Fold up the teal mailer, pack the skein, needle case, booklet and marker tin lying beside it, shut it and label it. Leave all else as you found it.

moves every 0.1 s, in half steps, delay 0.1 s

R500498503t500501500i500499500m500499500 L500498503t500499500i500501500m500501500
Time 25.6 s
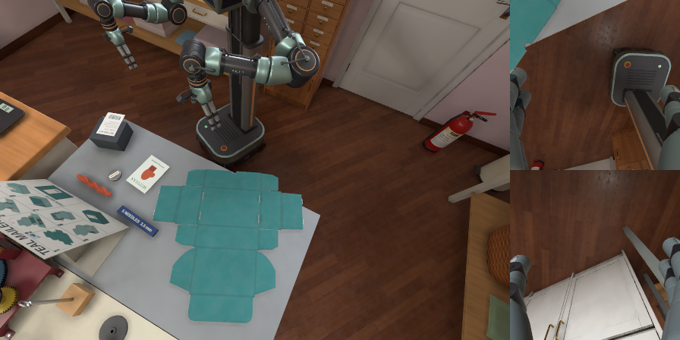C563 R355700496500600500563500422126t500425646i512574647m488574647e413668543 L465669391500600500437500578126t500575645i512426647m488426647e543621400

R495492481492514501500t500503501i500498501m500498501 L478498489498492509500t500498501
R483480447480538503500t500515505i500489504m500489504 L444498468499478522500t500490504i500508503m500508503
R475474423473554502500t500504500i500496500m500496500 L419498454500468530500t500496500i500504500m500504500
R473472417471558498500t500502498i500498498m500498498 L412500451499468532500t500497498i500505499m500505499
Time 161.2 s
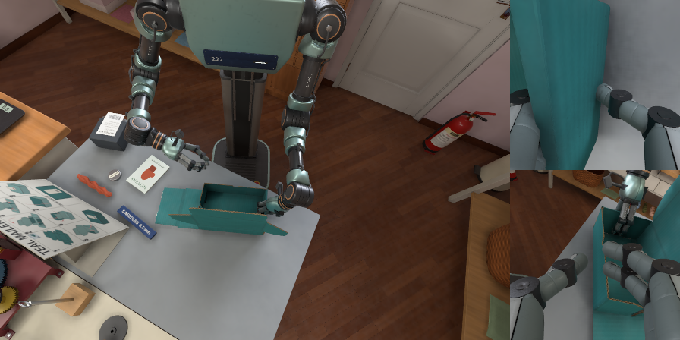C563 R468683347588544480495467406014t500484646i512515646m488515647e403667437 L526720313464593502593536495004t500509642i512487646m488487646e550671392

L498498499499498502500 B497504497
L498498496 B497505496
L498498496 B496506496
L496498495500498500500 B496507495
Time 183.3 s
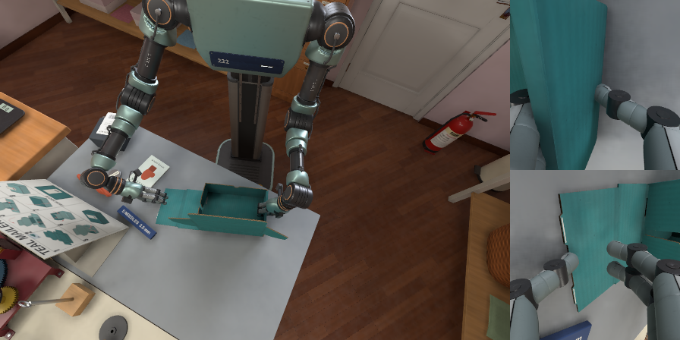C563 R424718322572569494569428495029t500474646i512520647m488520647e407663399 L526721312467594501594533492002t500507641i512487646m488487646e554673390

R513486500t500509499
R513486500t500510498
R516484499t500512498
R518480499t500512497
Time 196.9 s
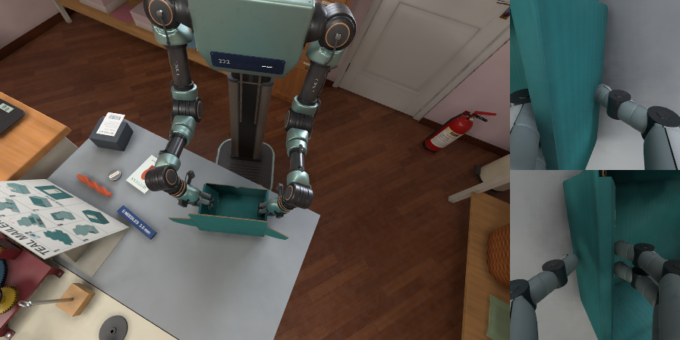C563 R466713317542591496590458492034t500475645i512526646m488526646e448672397 L527721312467594501594533492002t500507641i512488645m488488646e554673390

Rm500498500
Ri500498500
L499500502
Rm500497500
Ri500497500
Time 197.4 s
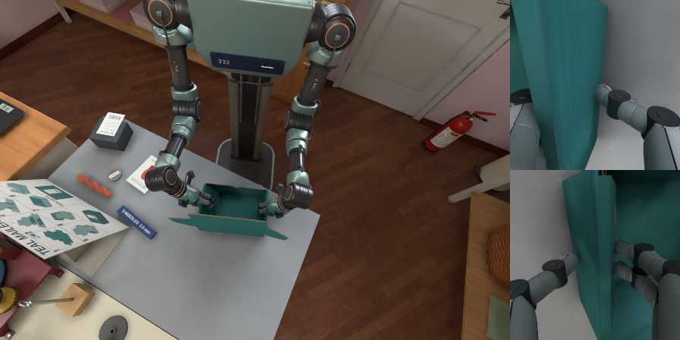C563 R467713317542591496590458492034t500475645i512526647m488526647e448672397 L527721312467594501594533492003t500507641i512487646m488487646e554673390

R498500503 L496510505
R495502504499500502500m500497500 L496518509502498501500
R495502504i500497500 L496520509503498502500
L496520509
R497502500502498501500 L496520509
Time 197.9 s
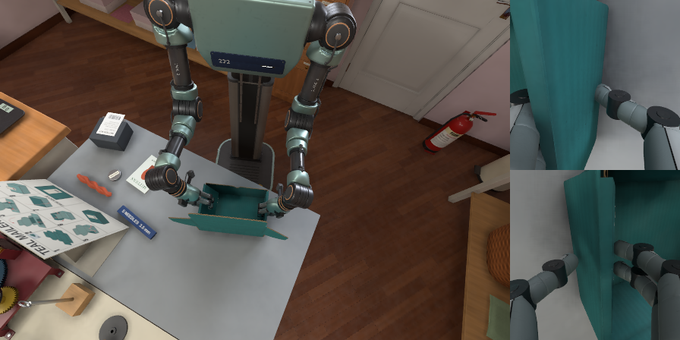C563 R466713317541591496591458492034t500475645i512525647m488525647e448672398 L526721312466594501594534493002t500507641i512487646m488487646e554673390

Rm500496499
hold
R499502502500500500500
R503510502500500503500i500497499
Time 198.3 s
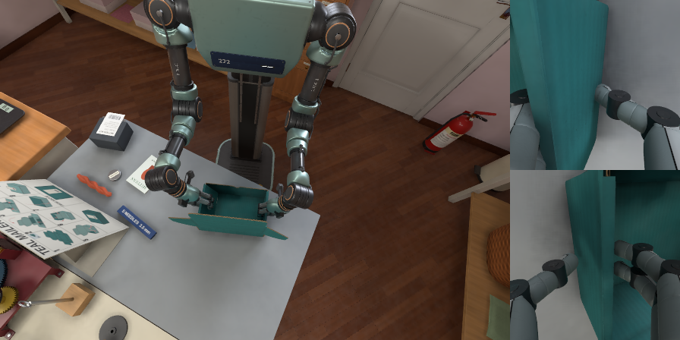C563 R466713317541591497591459493033t500475645i512525647m488525647e448672397 L526721312466594501594534493002t500507641i512487646m488487646e554673390

R507520500501500506500
R510526500500500507500i500497499m500497499
R511524498500500507500t500502500
R504520501t500503499i500496499m500496499
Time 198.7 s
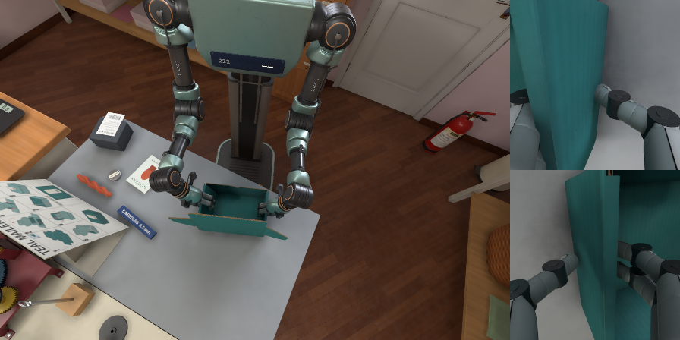C563 R467716317538592497592462493032t500475645i512524646m488523646e451672398 L526721312466594501594534493002t500507641i512487646m488487646e554673390

R497514500t500513496i500490497m500491497
R494508501t500523491i500483494m500483494
R498500499t500527488i500480493m500480493
R500496500i500480493m500480493
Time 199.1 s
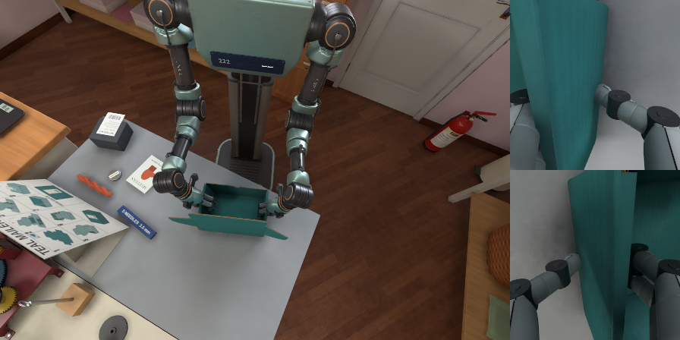C563 R467719318536593497593464493023t500480644i512520645m488520645e452672398 L526721312466594501594534493002t500507641i512487645m488487646e554673390

R497494500t500525488i500479492m500479492
R497496500500500500500
R496498499t500526488
R494496501m500481493
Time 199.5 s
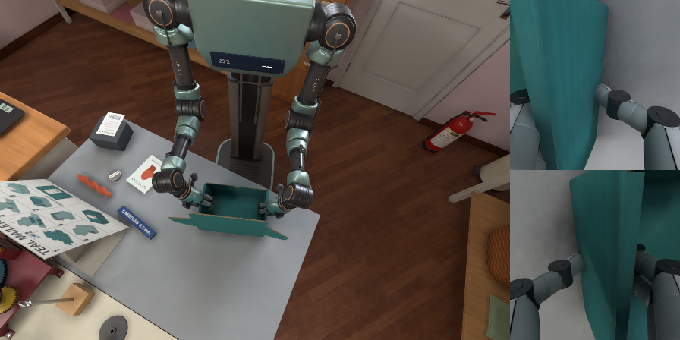C563 R467719318536593497593464493018t500481643i512517645m488516645e451672398 L526721312466594501594534493002t500507641i512487645m488487646e554673390

R493496500
R493498500
R492498501
R492498501500500493500
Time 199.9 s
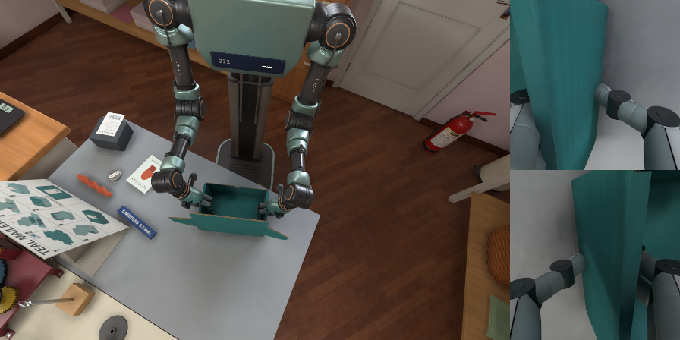C563 R466718317536593497593464493016t500483643i512517645m488516645e451672398 L526721312466594501594534493002t500507641i512487646m488487646e554673390

R492498501499500484500
R493500500499500482500t500521489i500481492m500481492
R493500500497500480500t500522489i500479492m500479492
R493498500499500479500
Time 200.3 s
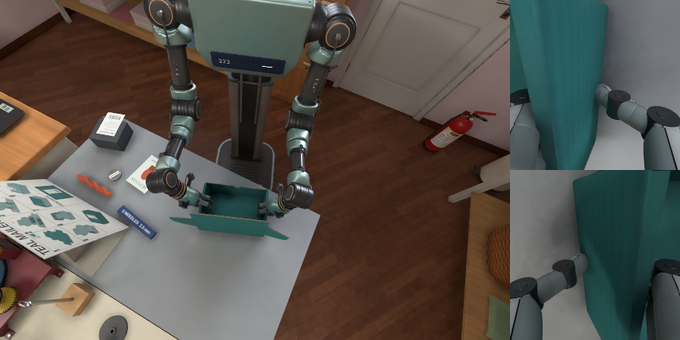C563 R466718318544590497589456493013t500486643i512515645m488515645e446673398 L526721312466594501594534493002t500507641i512487645m488487646e554673390

R494498501499500479500
R496496499497500478500t500523488
R496496499498500476500
R496500499499500479500
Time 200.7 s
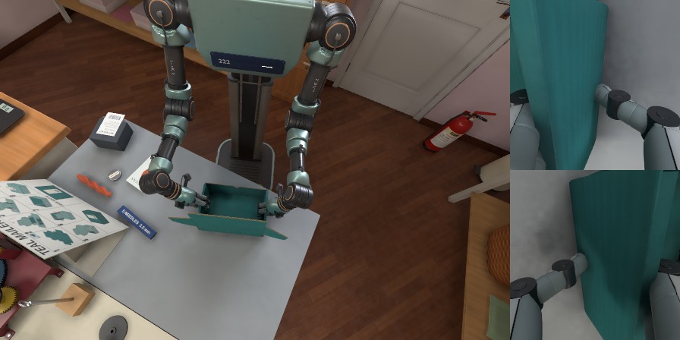C563 R465719318555584496583445493011t500484643i512512644m488512644e440673399 L526721312466594501594534493002t500507641i512487646m488487646e554673390

R496508499
R497518500i500484493m500484493
R497524500
R496532502
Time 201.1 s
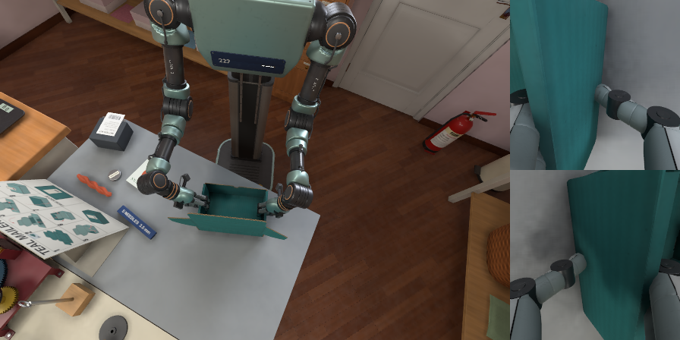C563 R465719318557582495581442494011t500484643i512512644m488512644e439673399 L526721312466594501594534493002t500507641i512487646m488487646e553673390

R496538502
R496540502502500491500
R499540502504500495500
R500542503504500498500
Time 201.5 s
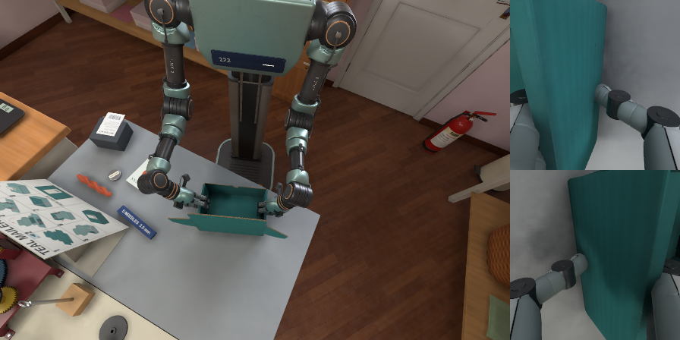C563 R465719317556583494582444494011t500485642i512513644m488513644e439672399 L526721313466594501594534493002t500507641i512487646m488487646e553673390

R500542503503500500500
R502542504503500502500
R502542504505500504500
R502540504504500501500
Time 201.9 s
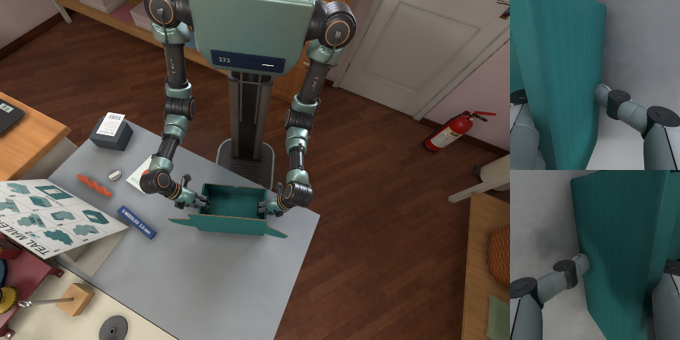C563 R465720317551586494585448494010t500487642i512514644m488514644e442673398 L526721313466594501594534493002t500507641i512487646m488487646e553673390

hold
hold
R504528505504500498500
R504516505504500501500
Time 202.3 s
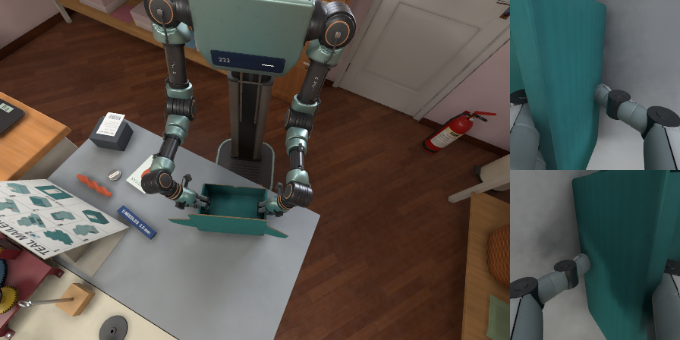C563 R465720317550587494587450494009t500488642i512514644m488514644e442673398 L526721313466594501594534493002t500507641i512487646m488487646e554673390

R504506505504500501500
R505496504
R505492504500500493500
R503492502500500487500
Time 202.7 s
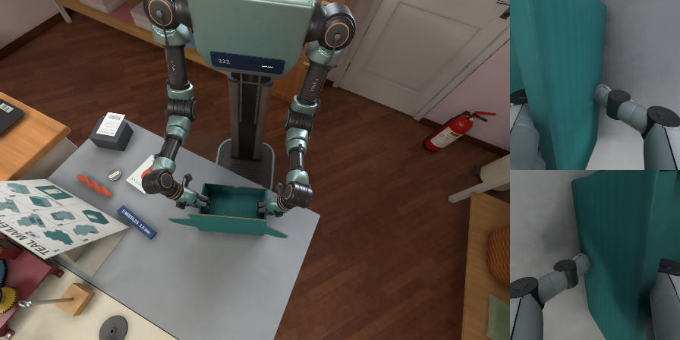C563 R465719317548588496587452493008t500487643i512511644m488512644e444673399 L526721313466594501594534493002t500507640i512487646m488487646e554673391

R502494501499500482500t500524487m500484493
R498492499500500477500
R498492499499500474500
R498492499497500475500
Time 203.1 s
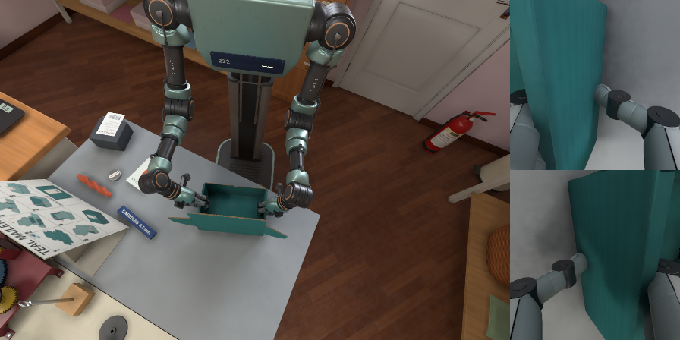C563 R465719318555583496583445493009t500484643i512510644m488510644e440673399 L526721313466594501594534493002t500506640i512487646m488487646e554673391

R498492499497500478500i500487494m500487494
hold
hold
R498504499
R498512499498500489500
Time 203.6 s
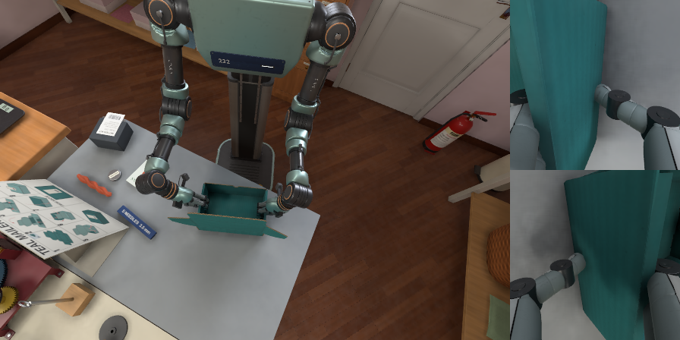C563 R465718318560580495580440493010t500483644i512510644m488510644e438673400 L526721313466594501594534493002t500506640i512487646m488487646e553673391

R498520499500500490500
R498528499
R500536500t500526487i500483494m500483494
R500542500502500491500
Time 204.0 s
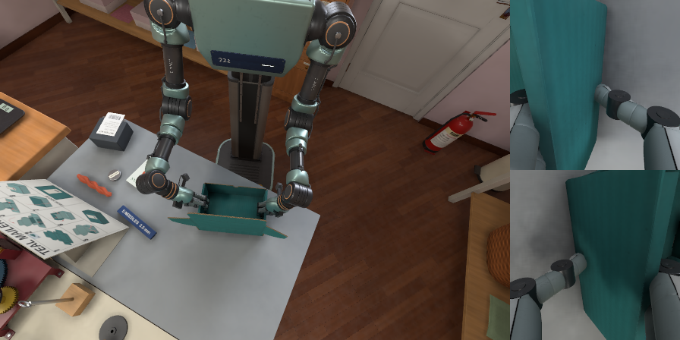C563 R465719318559581494580441494011t500484643i512512643m488512643e438673399 L526721313466594501594534493002t500507640i512487646m488487646e553673390

R500544500502500494500
R500544503504500498500
R500546503504500501500
R503546502503498502500
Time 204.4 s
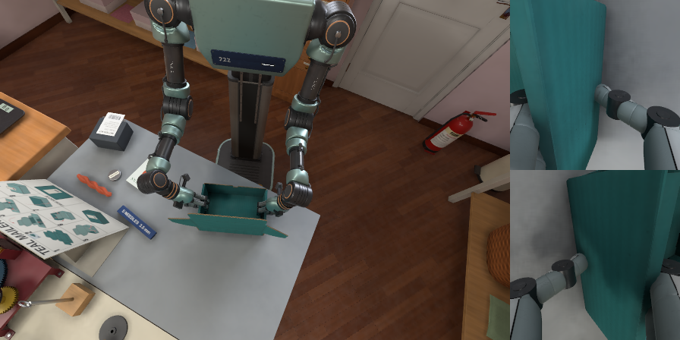C563 R465719317556583493582444494010t500485643i512512643m488512643e439673399 L526721313466594501594534493002t500507640i512487646m488487646e553673390

R503546502505498504500
R503546502506500505500
R504546505505500506500
R504544505505500506500
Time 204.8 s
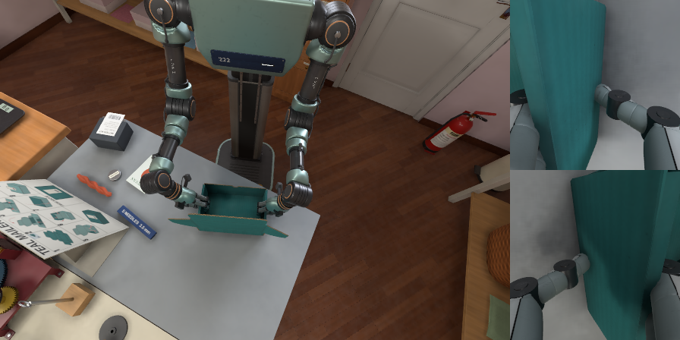C563 R465720317550586494586450494008t500487642i512512643m488512644e442673398 L526721313466594501594534493002t500507640i512487646m488487646e554673390

R505544504505500506500
R506544505504500508500
hold
hold
